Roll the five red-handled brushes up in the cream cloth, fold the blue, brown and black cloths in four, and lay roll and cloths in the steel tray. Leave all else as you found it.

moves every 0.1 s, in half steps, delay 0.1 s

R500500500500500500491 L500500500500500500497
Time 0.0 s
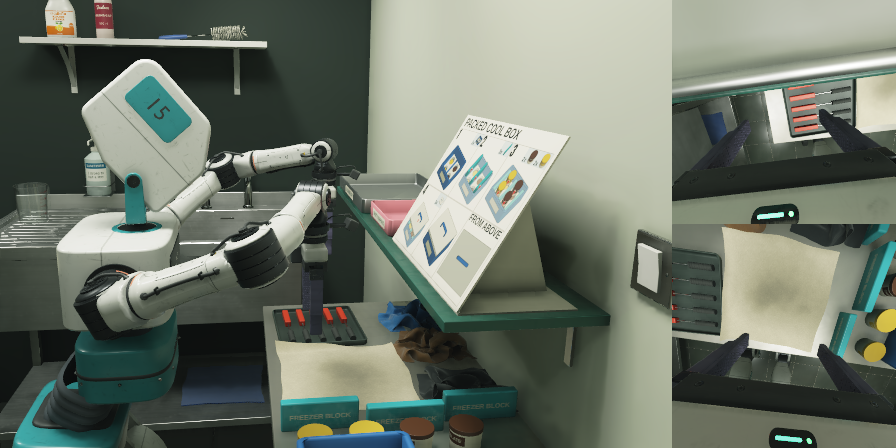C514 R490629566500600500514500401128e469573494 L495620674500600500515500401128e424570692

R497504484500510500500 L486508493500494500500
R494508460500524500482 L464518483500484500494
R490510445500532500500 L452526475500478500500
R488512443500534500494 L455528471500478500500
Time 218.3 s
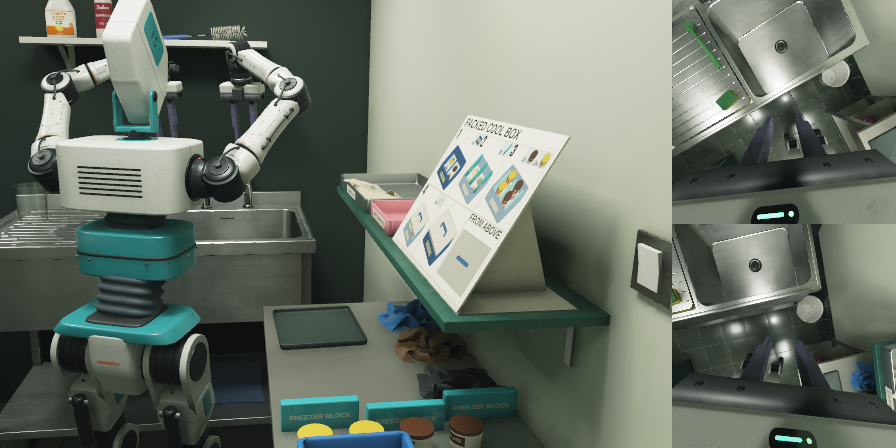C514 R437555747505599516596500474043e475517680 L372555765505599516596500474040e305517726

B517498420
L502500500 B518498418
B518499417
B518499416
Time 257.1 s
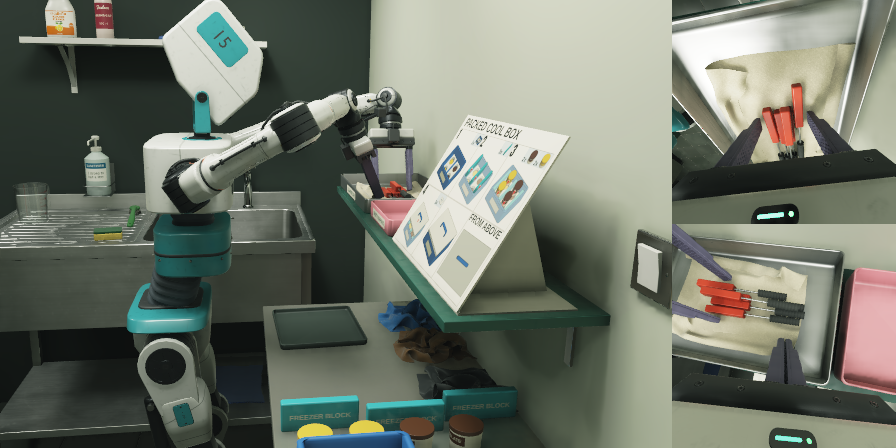C514 R531581659538590519518513402002e481529576 L544583698504594466599500513084e472538743

hold
hold
hold
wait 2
L500500502500500500492
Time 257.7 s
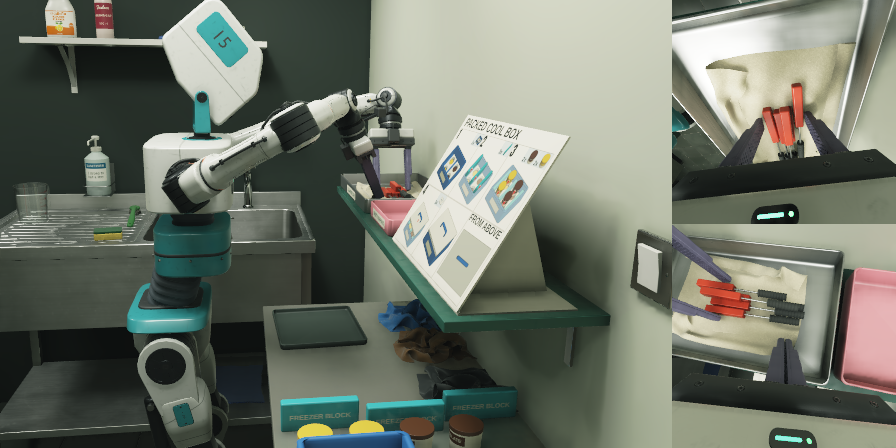C514 R531581659538590519518513402002e481529576 L544584698504594466599500513076e472538743

hold
L500500500
hold
hold
L500500500500500500497
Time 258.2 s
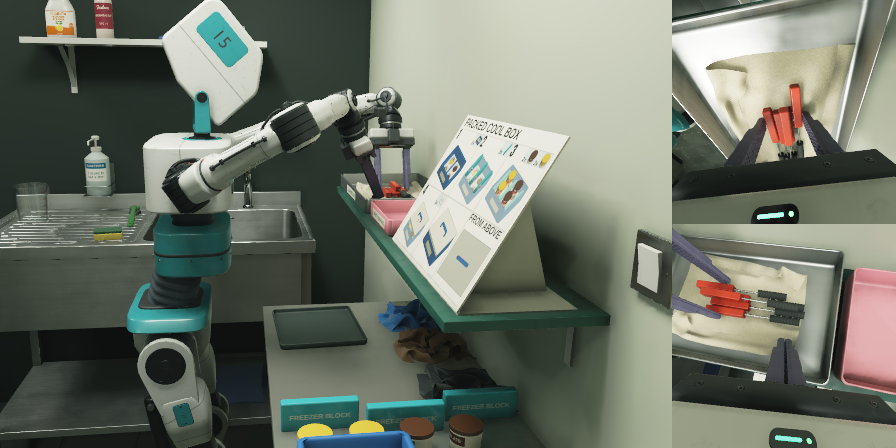C514 R531581659538590519518513402002e481529576 L544584698504594466599500513068e472538743

hold
L500500500500500500497
hold
L500500500500500500497
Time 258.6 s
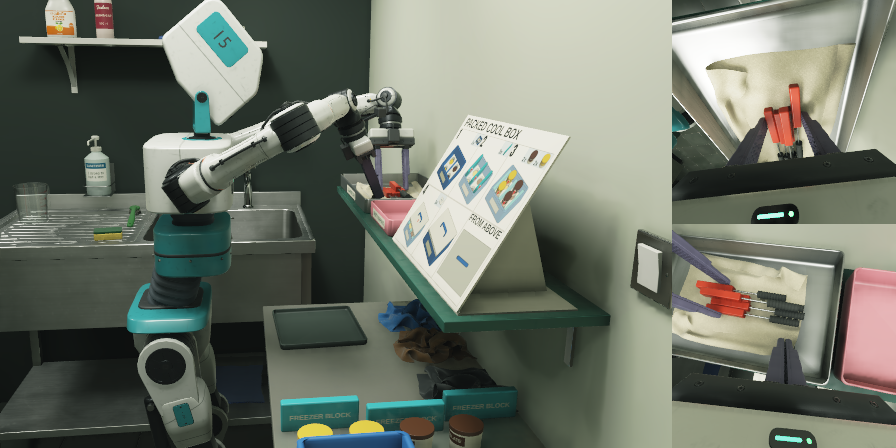C514 R531581659538590519518513402002e481529576 L544583698504594466599500513063e472538743

hold
L500500500500500500497
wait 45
L500498502
L501496506
L500498510
L499498515
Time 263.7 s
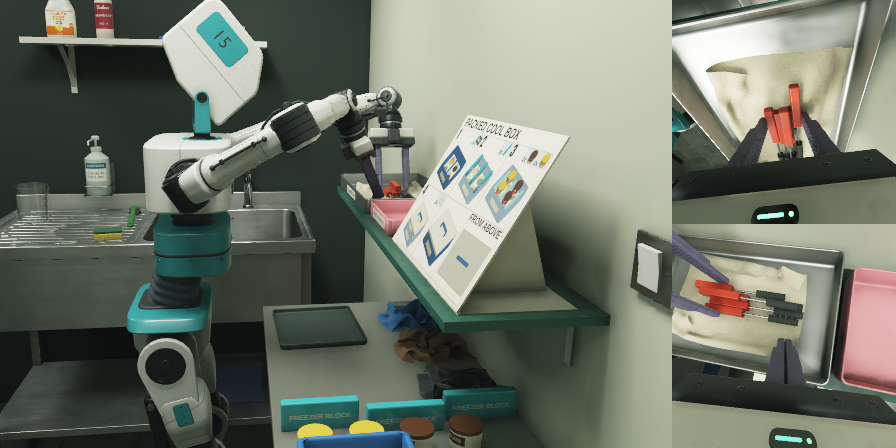C514 R531581659538590519518513402002e481529576 L544583699504594466599500513063e472538744

L497498517
L496498519
L496500519
L498500521
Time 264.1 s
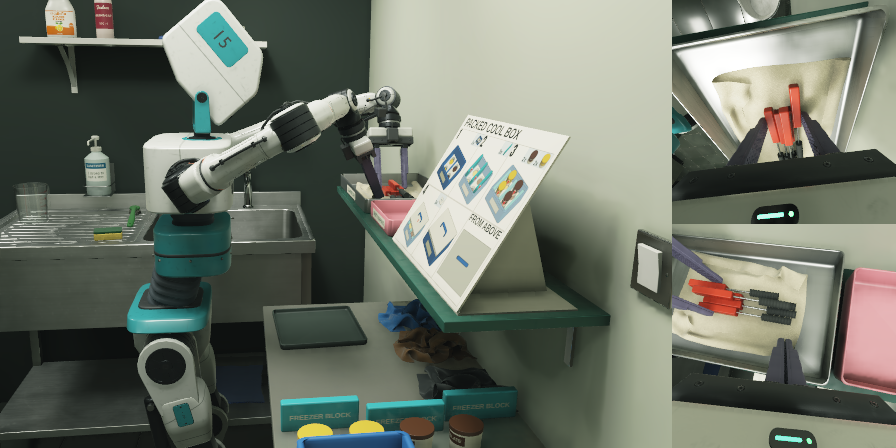C514 R531581659538590519518513402002e481529576 L544583703504594466599500513063e471538746

L497500517
L499500513
L500500508
L499502506
